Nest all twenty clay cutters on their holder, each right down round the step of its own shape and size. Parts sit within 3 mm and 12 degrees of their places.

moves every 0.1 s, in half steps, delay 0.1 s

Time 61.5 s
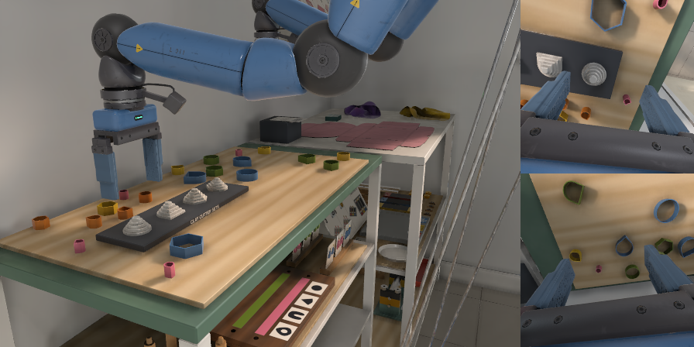C516 R508529554500600500455500411094e572494512 L450551424500600500455500411094e526500400

hold
B500499496
B501496487
B502492474
B502488461
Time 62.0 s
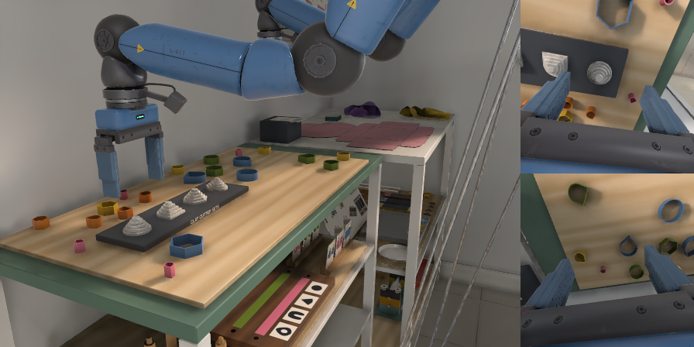C516 R512528557500600500453500412094e573494513 L451551429500600500453500412094e526500402

B502484450
B503481440
B503480433
B503478428
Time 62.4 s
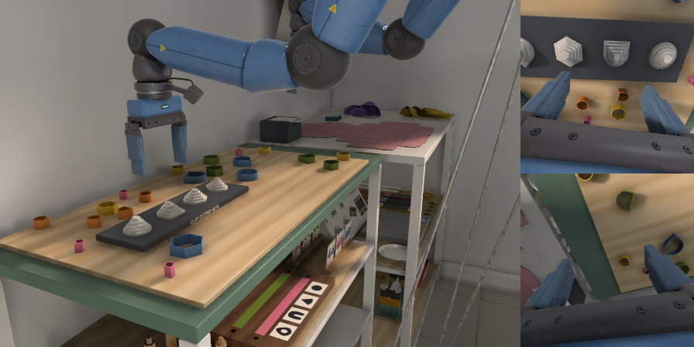C516 R541529582500600500437500423094e594494527 L457551468500600500437500423094e526500427

R501498498 L501498498 B503477426
B503478427
B502479429
B503480433
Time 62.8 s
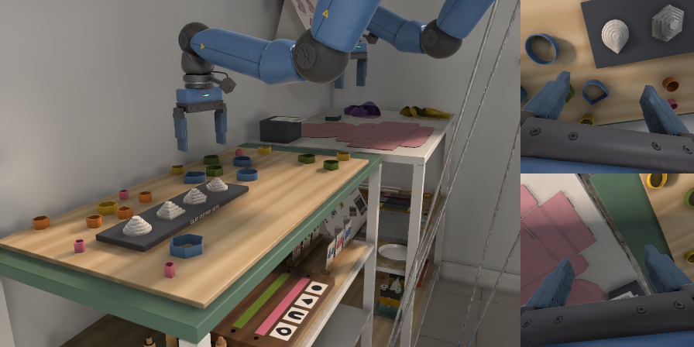C516 R582529602500600500421500439094e621494537 L474551510500600500421500439094e532500455

B503482439
B502485449
B502488461
B502492473
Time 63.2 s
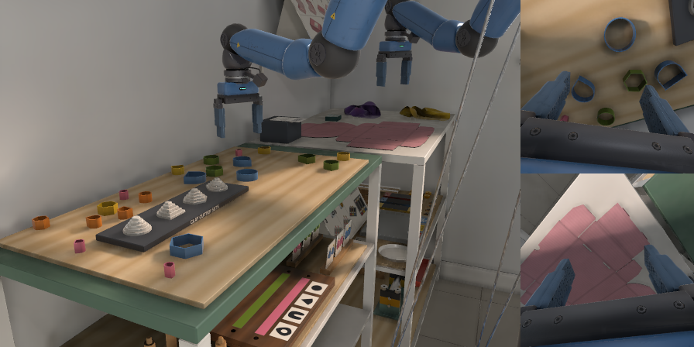C516 R613529611500600500412500452094e641494540 L492551537500600500412500452094e540500473

B501496485
hold
hold
hold
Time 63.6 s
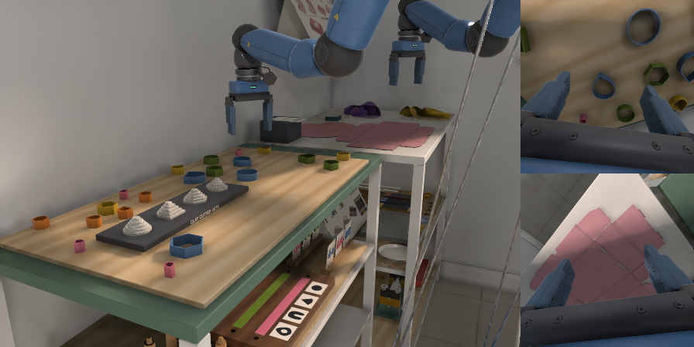C516 R618529611500600500411500454094e644494540 L495551541500600500411500454094e542500476

hold
hold
hold
R502502500
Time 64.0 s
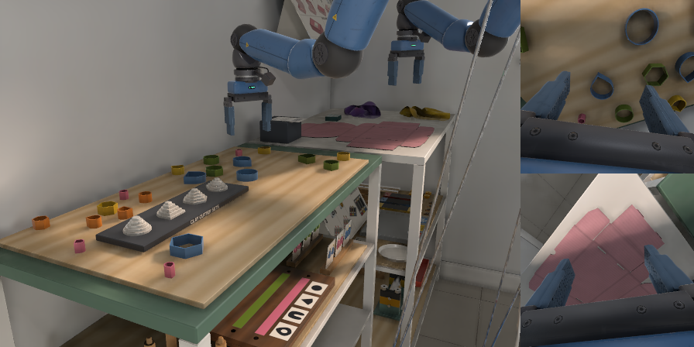C516 R618529611500600500411500454094e644494540 L495551541500600500411500454094e542500476

R500508498e500508500 L500498498e500508500
R498516499e500518500 Le499518502
R498524499e500526500 Le497526503
R500530500e500532500 Le497530505
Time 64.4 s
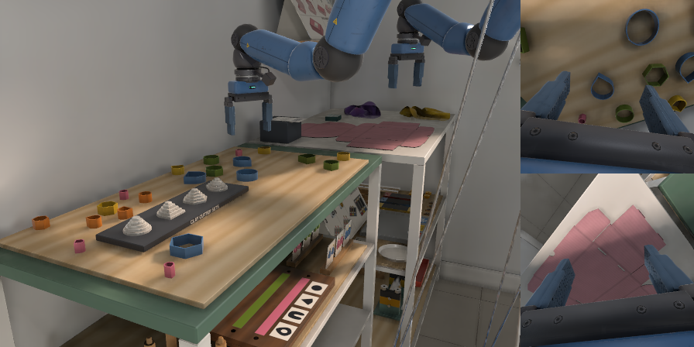C516 R618532611500600500411500454094e644498540 L495551541500600500411500454094e542503476

R502534501e500536500 L500498502e495532505
R502534501e500536500 Le496532507
R500532500e500534500 Le496530507
R500528498e500530500 Le495526505
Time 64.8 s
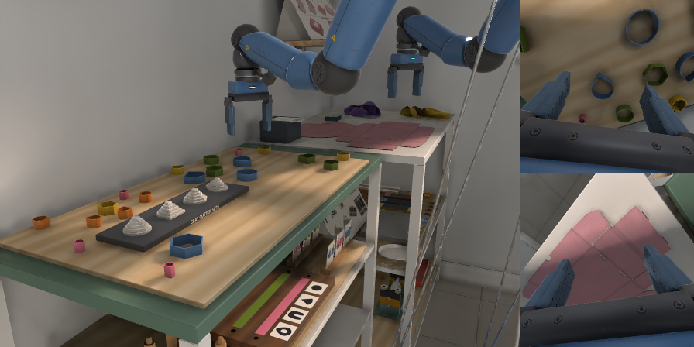C516 R618540612500600500411500454094e644505540 L495551541500600500411500454094e541510478

R500522498e500524500 L500500498e497520505
R500514500e500516500 Le499514502
hold
hold
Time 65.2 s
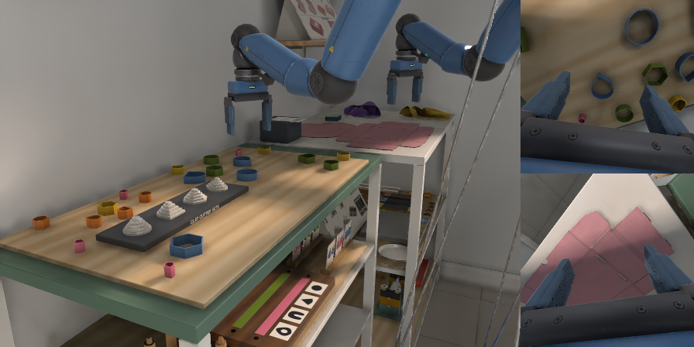C516 R618544611500600500411500454094e644509540 L495551541500600500411500454094e540513478

hold
hold
L489502490500496500460
L474502480502490500460
L451500461502482501460
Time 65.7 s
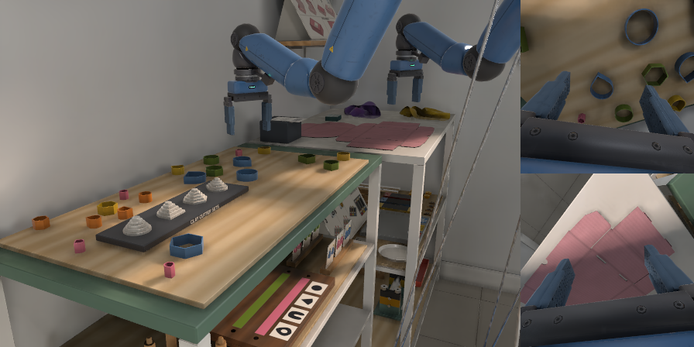C516 R618544612500600500411500454094e644509540 L493551539500600500412500452094e539514477

L428498444503476503460
L410500430505470503460
L402500421505466503470
L399502418503464505500
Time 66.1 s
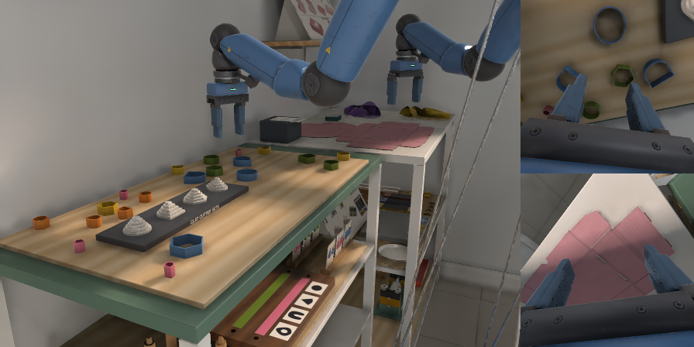C516 R618544612500600500411500454094e644509540 L477551526498600503423501436040e533514471

L397504418503464505500
L397514416503464505500
L395528417504464507500
L395544419502464508500
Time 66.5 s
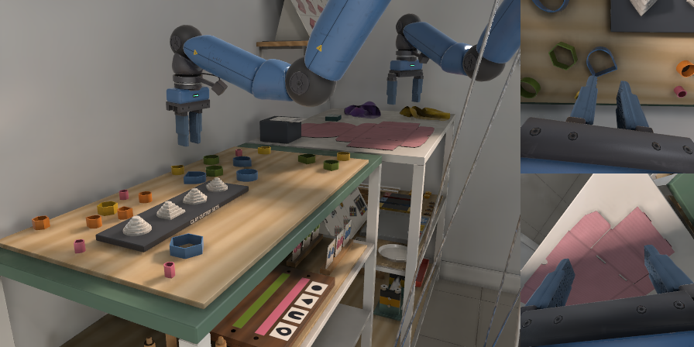C516 R618543612500600500411500454094e644509540 L454553508494600505444501417028e524512465

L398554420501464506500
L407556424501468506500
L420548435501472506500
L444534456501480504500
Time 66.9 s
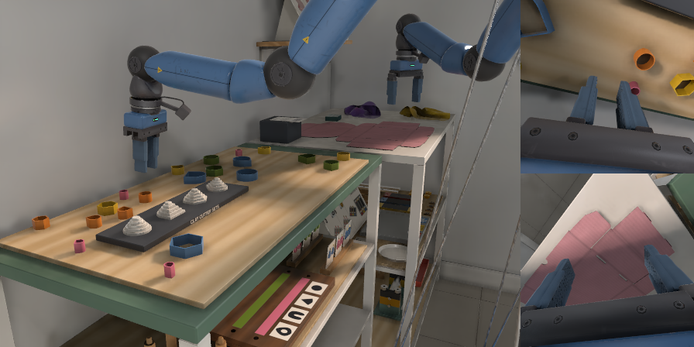C516 R618543611500600500411500454094e644509540 L433565491489599504467500406028e513506460

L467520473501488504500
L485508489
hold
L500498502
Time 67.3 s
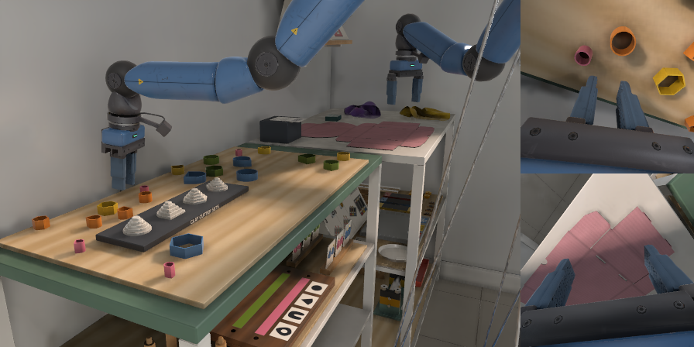C516 R618543611500600500411500454094e644509540 L426569486487599504474500403028e510503460

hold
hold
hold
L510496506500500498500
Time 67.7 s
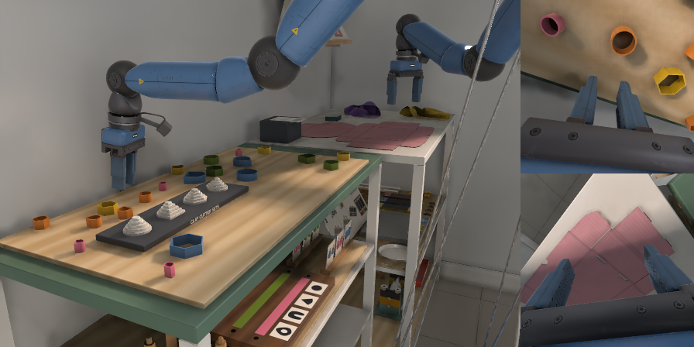C516 R618544611500600500411500454094e644509540 L426569486487599504474500403028e510503460

L522494515499500496500
L541496531498500492500
L558500541497500488500
L565502546495500487500
